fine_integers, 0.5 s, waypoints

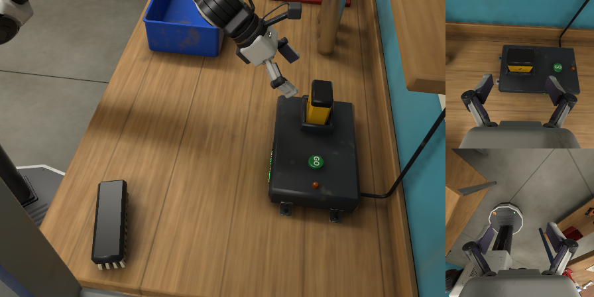R 563 -248 298, 0 0 -100, 0 -100 0, 96. L 596 698 163, 50 51 -70, 71 -70 0, 96. Camera 1017 198 726, -50 37 -78, 59 81 1
56332,-24765,29833,31414,-1,-42,9600,59583,69751,16287,-24445,-10208,-10298,9599

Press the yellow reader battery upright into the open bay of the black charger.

56387,-24657,29818,31416,0,-54,9600,57789,68177,16979,-24533,-10199,-10181,9600
